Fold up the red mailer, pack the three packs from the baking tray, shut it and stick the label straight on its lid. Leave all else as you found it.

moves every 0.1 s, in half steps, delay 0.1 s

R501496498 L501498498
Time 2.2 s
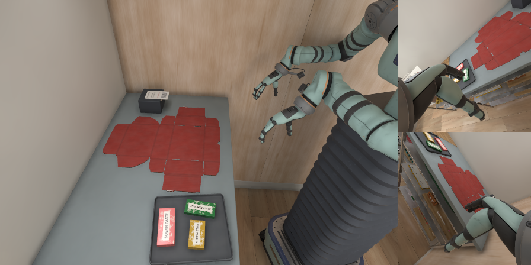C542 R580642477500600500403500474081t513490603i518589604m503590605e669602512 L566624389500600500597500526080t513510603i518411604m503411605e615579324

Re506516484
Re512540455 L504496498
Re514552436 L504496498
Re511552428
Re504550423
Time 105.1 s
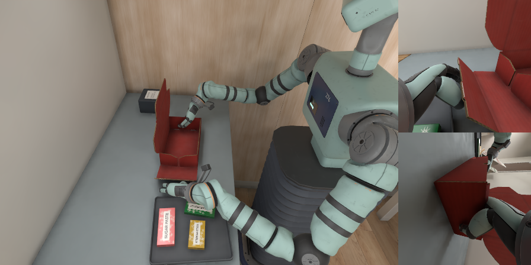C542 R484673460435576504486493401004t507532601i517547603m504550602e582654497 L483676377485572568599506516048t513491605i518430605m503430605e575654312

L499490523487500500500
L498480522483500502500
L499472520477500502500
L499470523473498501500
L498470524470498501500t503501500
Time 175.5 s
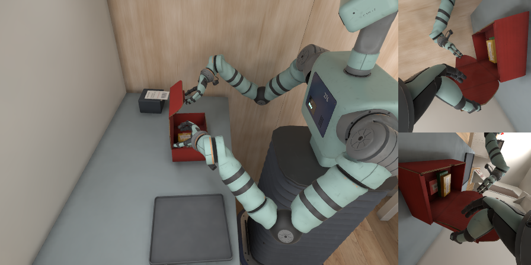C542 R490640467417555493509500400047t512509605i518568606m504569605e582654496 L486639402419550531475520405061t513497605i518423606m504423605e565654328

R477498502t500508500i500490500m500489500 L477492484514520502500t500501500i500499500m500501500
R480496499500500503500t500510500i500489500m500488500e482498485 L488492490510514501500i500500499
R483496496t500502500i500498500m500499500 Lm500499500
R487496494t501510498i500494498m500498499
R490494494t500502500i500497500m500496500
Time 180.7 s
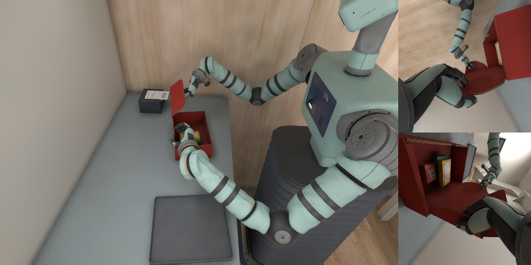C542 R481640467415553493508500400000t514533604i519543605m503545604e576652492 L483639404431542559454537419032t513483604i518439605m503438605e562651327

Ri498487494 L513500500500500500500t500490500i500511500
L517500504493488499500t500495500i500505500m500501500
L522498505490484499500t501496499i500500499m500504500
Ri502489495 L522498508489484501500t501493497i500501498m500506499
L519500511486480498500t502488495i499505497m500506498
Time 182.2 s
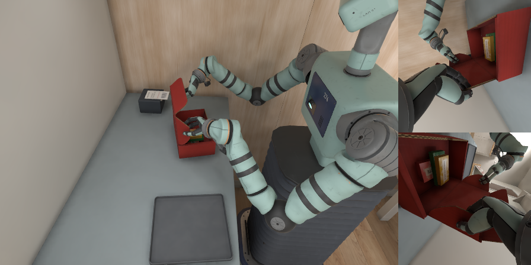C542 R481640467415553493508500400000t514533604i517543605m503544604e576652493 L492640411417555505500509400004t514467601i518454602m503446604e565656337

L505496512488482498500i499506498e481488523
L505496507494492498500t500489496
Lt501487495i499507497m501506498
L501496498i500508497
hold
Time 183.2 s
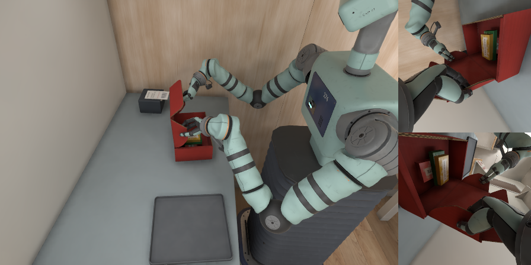C542 R481640462415553500500500400000t513534603i517544605m504544604e576654489 L488640407417556499502502400001t513467603i517456603m504450604e560651335

R504496454500516500500 L472498456500516500500t501487495i500508497
R503496456500516500500 L472496456500516500500t501485493i499509495m500505498
R503496456500516500500 L472496456500514500500t501483493i499510495
R504496464500512500500e500504479 L482498472498508499500t501486494i499508496
R505496481e500500497 L500496497497496495500t502484493i500510495
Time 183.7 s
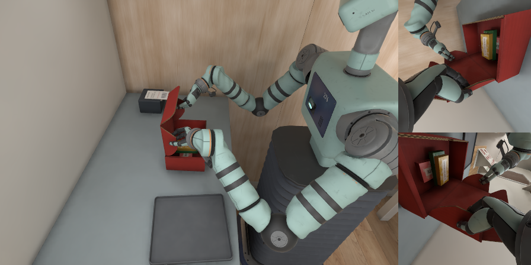C542 R481640451416553512485500401000t513534603i517544605m504544604e577658478 L481640396418556511488502401000t513467603i517456603m504451604e557644320

R504496495 L510496519497488495500t501487494i500508496m500503499
L511496527497490497500t501485493i500509495m500503499
L508496528498494499500t501484493i499510495
L507496526t501483493i499512494m500503499
L505496525t501484493i499513494
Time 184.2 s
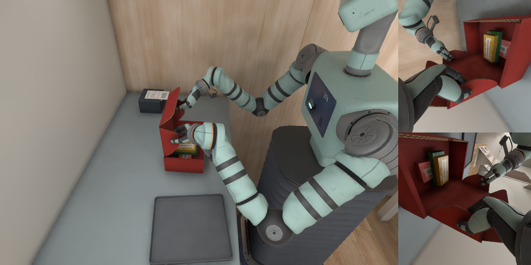C542 R482640450416553513484500401000t513534603i517544605m504544604e577658478 L482640400419559505494500400000t513465602i517455603m504454603e555644324

L504496527i500514494m500502500
L502496523i501515493m500501500
hold
Lt499486494m500503498
Ri499482491m499498500
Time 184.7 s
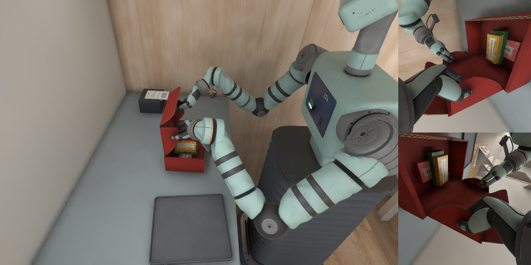C542 R482640450416553514484500401000t514534603i517544605m504544604e577658478 L481640404419559504495500400000t514465602i514454604m504455603e553644328

hold
R513500497500496503500t501524487i499479488m500496498 L513502503500502503500t500481491i502518490m500504498
R527508496500488503500t502525487i498478488 L527510502501502511500t500480490i502519489
R537514497501486506500m500496498 L537520500502500517500t500479490i501520489m501505498
R537518497502488510500 L538526501502500520500
R535524495503492513500 L536532501500500518500m500503499
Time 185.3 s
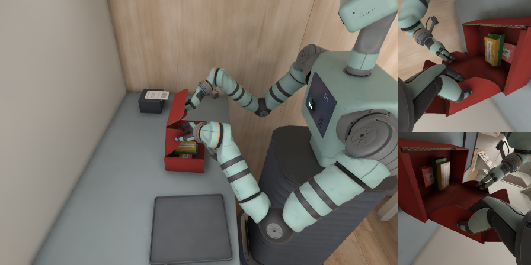C542 R486642449414550509490500401000t514534603i517543605m504543604e582660480 L486642404415553505494500400000t514465603i518455604m503457602e558648326

R531528494500496516500e557526485 L533536501502502517500e555538496
R528532495502498517500e560522488 L528538500502502517500
R527534496502498517500e560514506 L524540502502500517500
R520528501500498513500t501525487i498477487m501499500e547506518 L517532496500500513500
R509516508 L508518481
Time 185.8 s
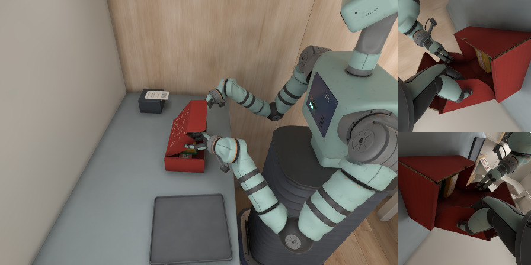C542 R494649449407536506493500400000t514534603i517544606m503542603e597665480 L494650403407537505494501400000t514466603i518455604m503458602e573658325

R502504510 L500506479
hold
L500500497500500500500
hold
hold
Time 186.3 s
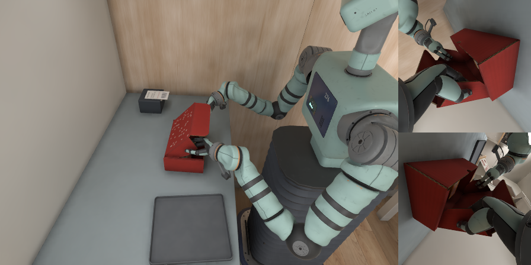C542 R496650450406534506494500400000t513534603i518544606m504544605e600665483 L494653400406534506494500400000t512466603i518456604m503456603e576658321

R500500500
Rt500513495i499488495m500498499
Rt501500500i500499500m500499500
Rt500499500i500501500m500501500
Rt500499500i500502500m500502500
Rt500499500i500502500m500503500
Rt500498500i500503500m500503500
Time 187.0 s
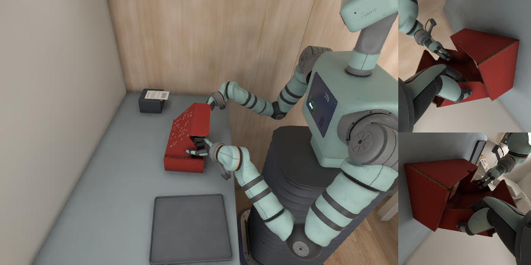C542 R496651450406534506494500400002t513531604i518545606m504545605e600665483 L494653400406534506494500400000t512466603i518456604m503456603e576658321

Rt500491500i500511500m500510500
Rt500486500i500513500m500512501 Li498519488
Rt500486500i500510500
Rt500493500
Rt500500501m499502500
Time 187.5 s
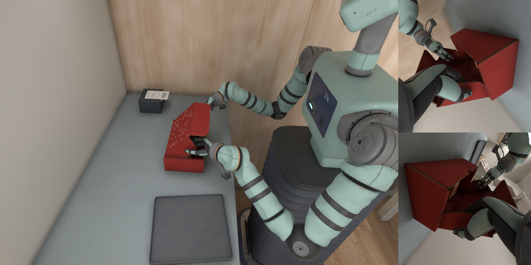C542 R495651450406534506494500400028t513517604i518558606m504557605e600665483 L494653400406534506494500400000t512466603i518457603m503456603e576658321

Rt500503501
Rt500503500
R503496500
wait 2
R504498501
Lt502479490i499520488
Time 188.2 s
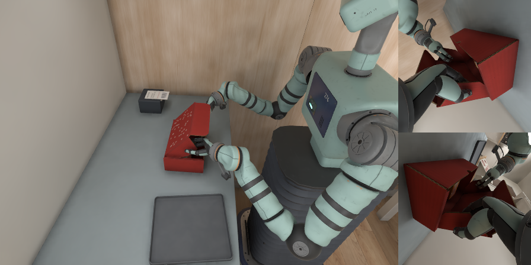C542 R496651450406534506494500400026t513520604i518558606m503558605e600665483 L494653400406534506494500400000t512466603i518457603m503456603e576658321

R521498500t500496500i500504499m500504500
R551502498
R571506499e569508498
R574506502e574506499
R562498523e563496518
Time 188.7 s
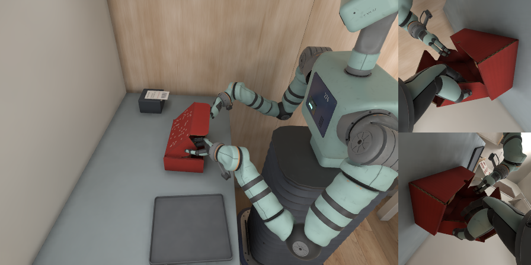C542 R505652450406534506494500400033t513516604i518562605m503562605e610666483 L494653400406534506494500400000t511466603i517457603m503456603e576658321

R542488556e544484547
R522478568494504492500t500497501i500503501m500503500
R506466555481510482500t500497501
R495456535472514471500t500498500i500502500
R487450518467518465500
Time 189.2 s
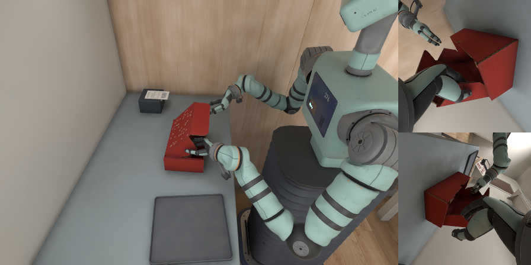C542 R515648462409541507490494401038t513514605i518565606m503564605e618663493 L494653400406534506494500400000t511466603i517457603m503456603e576658321

R485448508462520461500
R486448507461520460500e429474535 Lt504479490i499520487
R486450504464522459500e429468535
R484454500466524459500e429462535
R483460486472530458500t500495500i500506500m500505500e425456531
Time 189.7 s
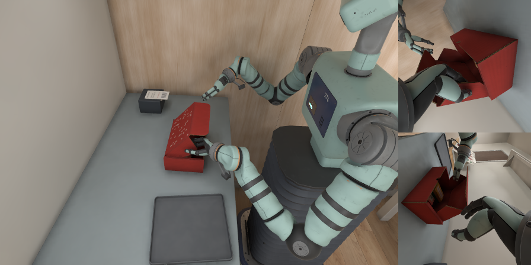C542 R512636465431573502465470411039t513514604i518565605m503565605e600656503 L494653400406534506494500400000t512466603i517457603m503456603e576658321

R483466467482536456500t500490500i500511500m500510500e411446525
R481470458489538454500t500490500e399436518
R480472455490538455500
R482472456490540455500
R481472458490540455500
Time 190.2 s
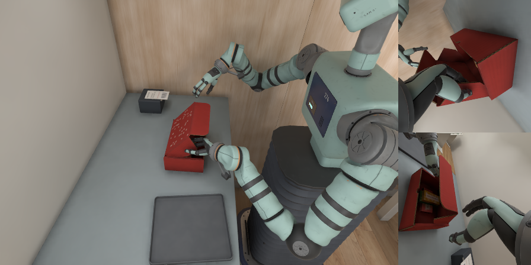C542 R507628457468595505428479434058t513504605i518575605m503575605e575640509 L494653400406534506494500400000t512467603i518457603m503456603e576658321

R482478456489540457500
R483488455486542460500
R483496452484544463500e446450471
R485502449480546468500e456466466
R487506447479546469500e463472466
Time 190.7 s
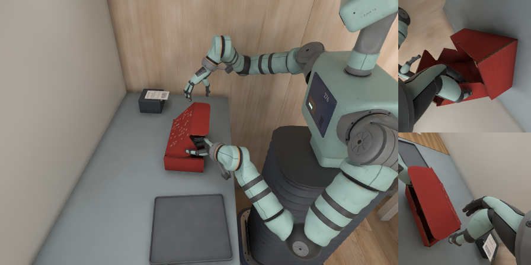C542 R503625445509600500405508468060t513503604i518576605m503575605e555619505 L494653400406534506494500400000t512467603i518457603m503456603e576658321

R487508447480546468500e469474466
R488516449482542472500
R491528448485534477500
R494538454489522485500 Lt502489496i499510494m501502499
R498540467494510495500 Lt501500500i500501500m500501500
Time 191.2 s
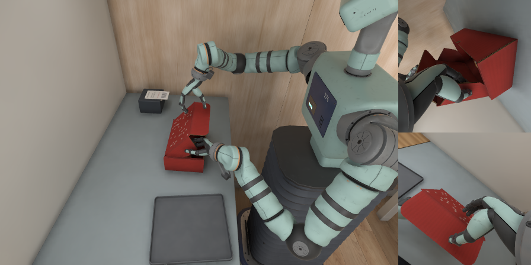C542 R500630430532592475406533504060t513503604i518576605m503575605e546613496 L494653400406534506494500400000t512467603i518457603m503456603e576658321

R501532483 Lt500501500i500499500m500499500
R502514494 L503498503t500501500i500498500m499498500
Lt499501500i500498500m500497500
L503494500t499502499i500497500m500497500
Lt500509500i501490501m500490501
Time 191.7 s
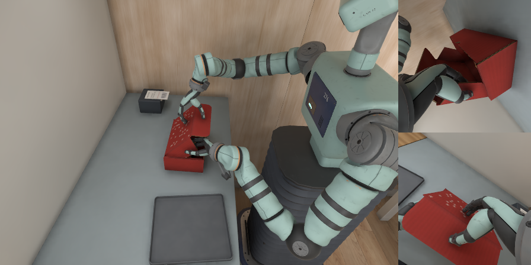C542 R499636425532590472407536507060t513503604i518576605m503576605e546617493 L495653400406534506494500400002t512470604i517455603m503454603e577658321

Rm501500500 L503496500t500511500i500489501m500490501
L523496498t501506501i500493502m500493502
L554498495t501507501i500491501m500492501
L570498485t500505501i500493501m500493501
L566496471i500494500
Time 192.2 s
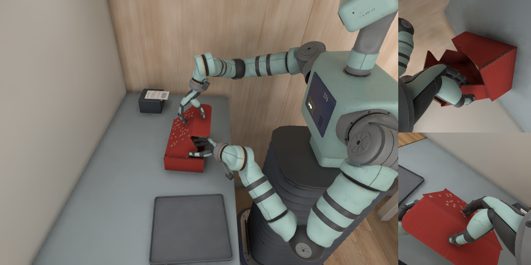C542 R499636425532590472407536507060t513503604i518576605m504576605e546617493 L500653399406534506494500400023t512479604i518444605m503443605e581660320

L542492449501500498500
Rm499498500 L512486427501502496500t500501500
L475486430501506483500m501500500
L439486454504510461500e410422436
L417484475504512449500
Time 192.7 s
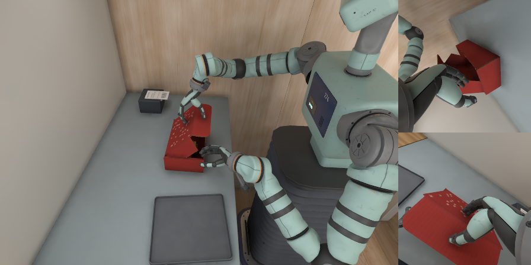C542 R500636425532590472407536507061t513503604i518576605m504577605e546617493 L507651386409540508492501400033t512483605i518438605m503438605e585654304

L406480484505514444500
Rm500498501 L405484489506512443500e387402505
L404492493506512445500e403430539
Rm500499501 L408508501507510451500
L411528509508508460500
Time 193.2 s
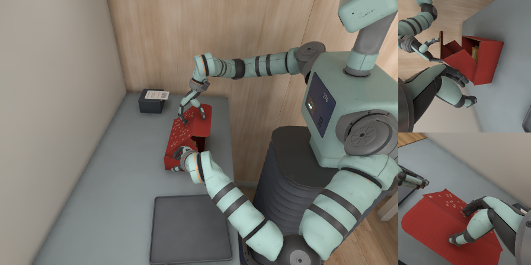C542 R499636425532590472407536507060t513503604i518576605m503575605e546617493 L482650381441578520484513402033t512484605i518438605m504438605e555629302

Rm500499500 L418542520507506467500
L431544533506504471500
L458536556504502477500
L493526583500500487500
L517520598498498493500
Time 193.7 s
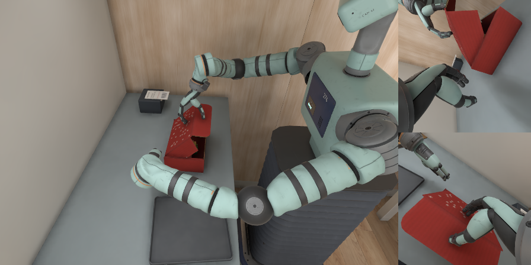C542 R499636425532590472407536507060t513503604i518576605m503575606e546617493 L463660388470591529484525405033t512484605i518438605m504438605e538622329

L523516603498498493500
Rm500500499 L522514592
L524510575500500497500
L525506560
L526502550
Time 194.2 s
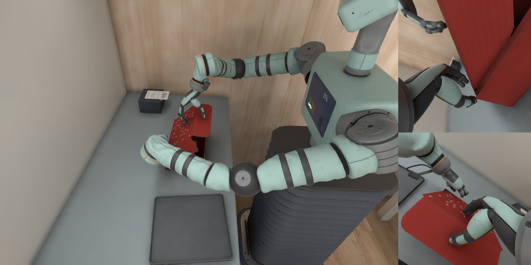C542 R499636425532590472407536507060t513503604i518576605m504575605e546617493 L467666413475593528486525404033t512484605i518438605m504438605e536623346

L521500534
Rm499500501 L513498516
L506498502
Rm500500501
hold
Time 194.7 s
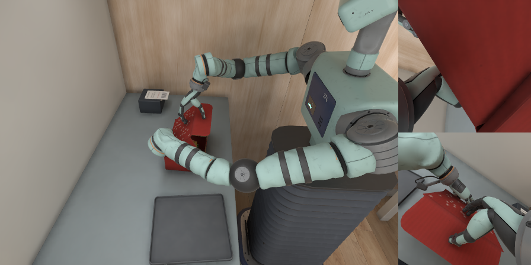C542 R499636425532590472407536507061t513503604i518576605m503576605e546617493 L470666421475593528486525404033t512484605i518438605m504438605e537624349

R506502499501500508500t500501500
R511510499502502523500e517536504
R517516498503502534500e528550507
R520518498505502538500e534552510
R517520498504502539500 Li500501501
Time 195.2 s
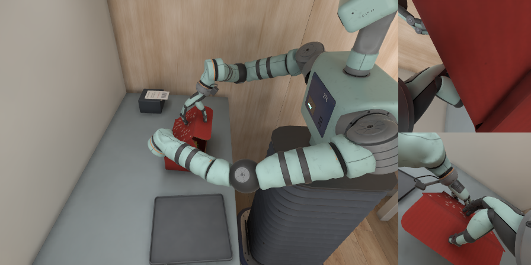C542 R501639425515595473402518508061t513503604i518576605m503576606e550623494 L470667421475593528486525404033t512484605i518438605m504438605e537624349

R511524499504500539500
R506526499503500537500t500502500 Li500501500
R500528500503500534500
R494528501502500525500
R486526501t499505501 Li501500500
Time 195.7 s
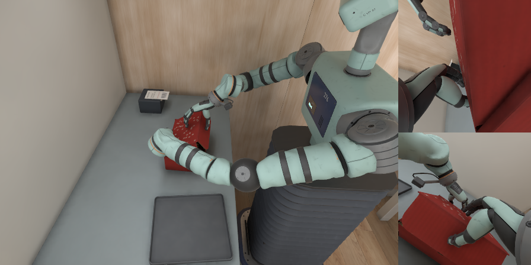C542 R502646425484596475401486508063t514500604i518576605m503575606e560635497 L471666421475593528486525404033t512484605i517438605m504438605e537624349

R484528500502500507500
R490530499502500507500t498507501 Li501500500
R500528500501502508500t498509501
R514526499t498511501
R517516498501500506500t499512501
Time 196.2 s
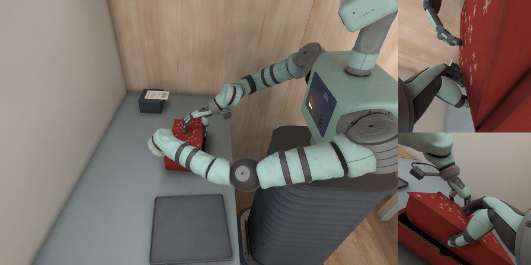C542 R500654425478595476403479509065t513498604i518576605m504576606e564639498 L470666421476593528486526404033t512484605i518438605m504438605e537624349

R511508499t499507501i500498501m500499500
Rt500507501i500495501m500494500
Ri500494500
R500500500m500492500
R501498498499500492500t500504500i500499500m500496500
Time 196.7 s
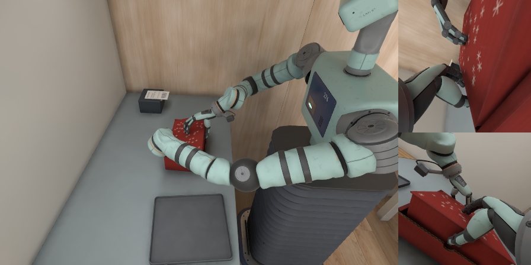C542 R502655425476594476403477509064t513500605i518573606m504580605e566641498 L470666421476593528486525404033t512484605i518438605m504438605e537624349

R505494497498500477500t500501500i500502500m500501500
R512496495497500472500t500501500
R515502494500500479500t500499500i500502500m500500501
R517510496499500489500t500499500e497498500
R519516495t500498500i500502500m500497500
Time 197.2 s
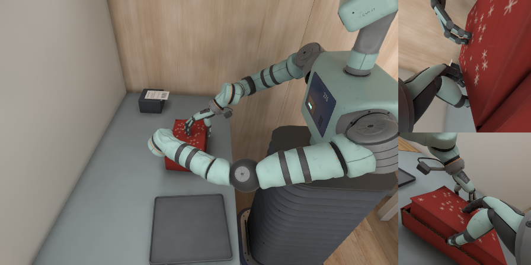C542 R504655424491596475401493509068t513500605i518575606m504586605e563640496 L470667421476593528486525404033t512484605i518438605m504438605e537624349

R517524496t500493499i500508500m500502500 L499478494
R513528497t500492499i500511499m499504500 L493446486497500500500
R507504501501496498500i500510499 L497430479494500498500t500497500i499502500m500501500e482462475
R498462509505490497500m499502500 L510434469490498494500t501493499i499505499m500502499
R489444519510478498500t500510501i500492501m500492501 L526444462483498489500t500498500i500501500m500501500
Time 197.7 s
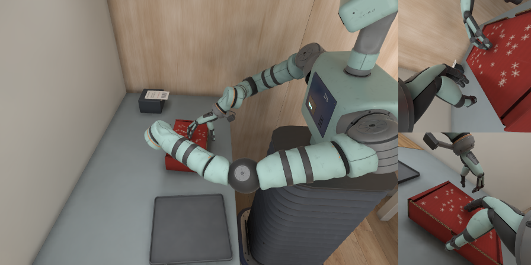C542 R507659424493597476400494507081t513491604i518587605m504591605e566642497 L470656418476594525487522403031t512482605i518439605m504438605e535620345

R483456533517462498500t500515501i499486501m500487501 L544454456479498485500m500501500
R480474543523452498500t500514500m500488500 L555460452476498482500
R478486552526448501500t500511500i500491500m500489500 L561462452473498483500
R475490552526446501500t500511500i500491500m500489500 L548472462477498486500
R475492552527444499500t500514500i500491500m500488500 L524486481489500491500
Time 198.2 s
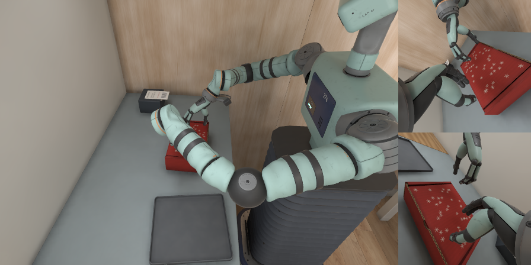C542 R501651436500600493406497466054t513508605i518572606m503576605e562629507 L482645405488599504491503400028t512481605i518440605m504439605e533611330

R475492552527444499500t500506500i500490500m500488500 L507496495497500495500
R475492552527444499500t500504500i500495500m500489500 L501498498
R476492550527444499500t500503500i500494500m500494500
R478492552527442499500m500496500
R478494552527442499500t500501499i500496499m500498499
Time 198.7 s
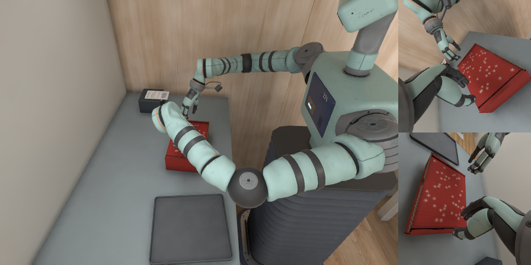C542 R494649451498598518436513424030t513518605i518561606m504560606e560619512 L484645404491600501491500400028t512481605i518440605m504439605e533609328

R478494552527444499500t500507499i500494499m500496499
R479492550528444500500t500501500i500500499m500499500e485488487
R478494552528444500500i500501500
R478494552527444499500
R480494551527444499500
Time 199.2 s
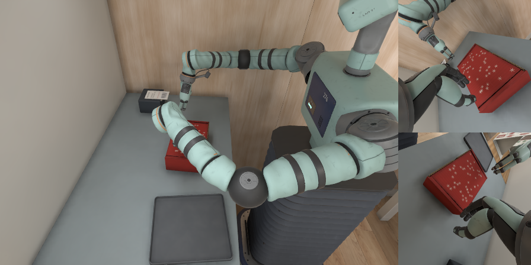C542 R487648466483591537483535408025t513521604i518558605m504558605e556614510 L484645404491600501491500400028t512481605i518440605m504439605e533609328

R479492553527444502500
R479492553527444502500
R479492553528444500500
R479494553528446500500
R485494540523458501500
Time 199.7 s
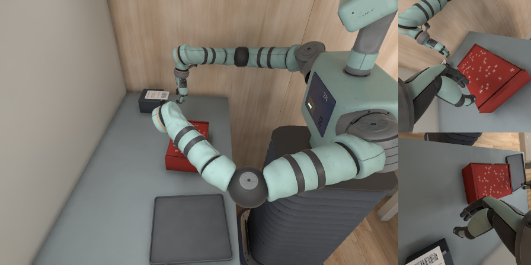C542 R479647482460581543530556423025t513520604i518558605m504558605e553610508 L484645404491600501491500400028t512481605i518440605m504439605e533609328

R495496519513480500500
hold
hold
hold
R503496497e497520487
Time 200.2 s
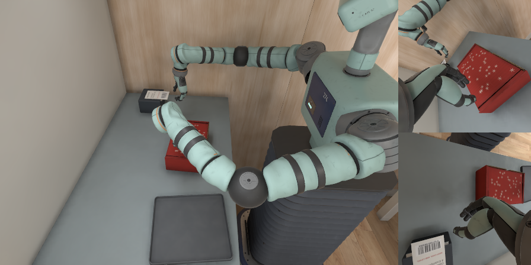C542 R478647486454578544541562433025t513520604i518558605m504558605e552609507 L484645404492600501491500400028t512481605i518440605m504439605e533609328

Re495542475
Re495556462
Re494558454
Re492554447
R504496498502500501500e492550441
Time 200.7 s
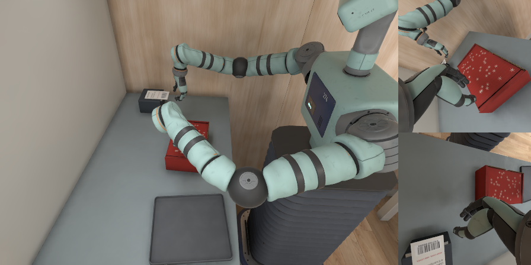C542 R478647486454578543541561432025t513520605i518558605m504558605e551619501 L484645404492600501491500400028t512481605i518440605m504439605e533609328

Re490542434
Re489536429
Re488528430
R503498497
hold
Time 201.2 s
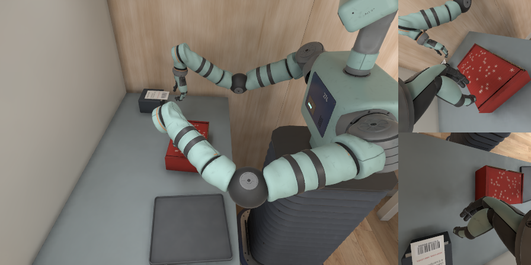C542 R478647486454578543541561432025t513520605i518558605m504558605e550631484 L484645404492600501491500400028t512481605i518440605m504439605e533609328

hold
hold
R499500520510476503500e506498518
R494506542519454508500e517498545
R496512549521446515500e531512550
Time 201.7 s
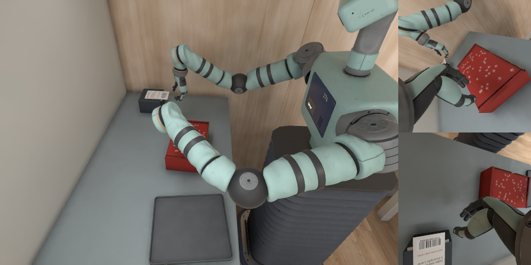C542 R476648488447574541547566441025t513520605i518558605m504558605e550631485 L484645404492600501491500400028t512481605i518440605m504439605e533609328

R501518548520444522500
R504522545519444524500
R505524544519446524500
R504524542519446524500
R502522541518448523500
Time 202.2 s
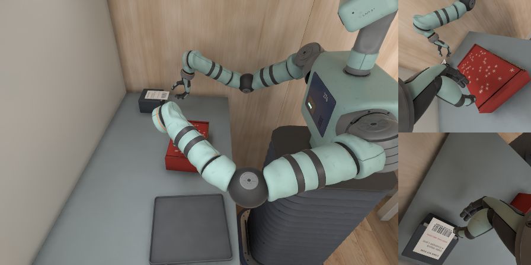C542 R475654501418555518552584482026t513520605i518558605m504558605e562638498 L484645404492600501491500400028t512481605i518440605m504439605e533609328

R502512525511468515500
R502502507503488505500
hold
R503496497
R500498497
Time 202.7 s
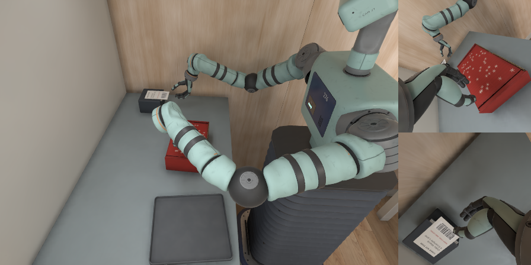C542 R475656505412547505547588497026t513520605i518558605m504558605e569640504 L484645404492600501491500400028t512481605i518440605m504439605e533609328

R481510497
R461522496t500501500
R461518496t500505499i500498499m500498499
R471508497t500501500i500499500m500499500 L501498498
R476502498
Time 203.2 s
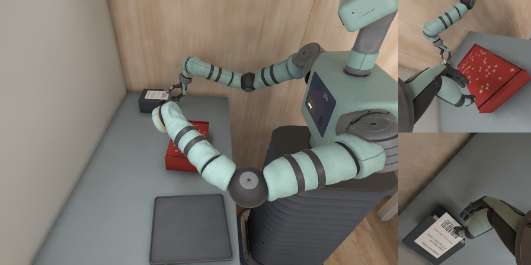C542 R467660505412547505547588497022t513522604i518557605m504558605e565638501 L484645404492600501491500400028t512481605i518440605m504439605e533609328

R479500500
R488498498
hold
hold
R503496500t500502500i500498500m500497500
Rt500505500i500496500m500495500
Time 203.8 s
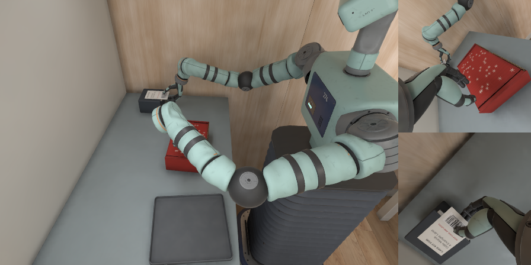C542 R463661505412547505547588497023t513522604i518557605m504557605e561635499 L484645404492600501491500400028t512481605i518440605m504439605e533609328

Ri500496500m500495500
Rt500504500i500495500m500495500
Rt500504500i500495500m500495500
Rt500504500i500495500m500495500
Rt500504500i500495500m500494500
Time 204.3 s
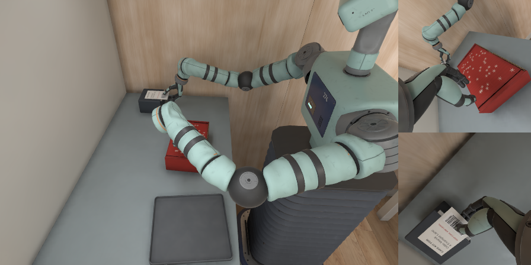C542 R463661505412547505547588497010t513528604i518551605m504550606e561635499 L484645404492600501491500400028t512481605i518440605m504439605e533609328

Rt500504500i500495500m500494500
Rt500504500i500495500m500494500
Rt500505500i500495500
Rt500502500m500499499
Rt500504498i500498498m500498498
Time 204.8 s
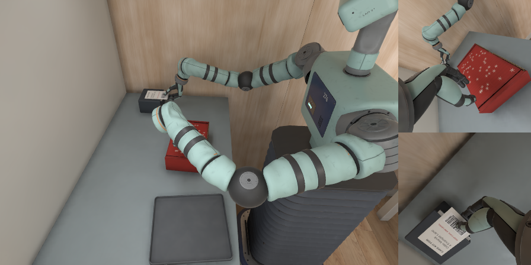C542 R463661505412547505547588497000t513532605i518544606m503543606e561635499 L484645404492600501491500400028t512481605i518440605m504439605e533609328

Rt501508496i500495497m500497498
Rt501512495i500495497m500496498
Rt501511496
hold
R504494498
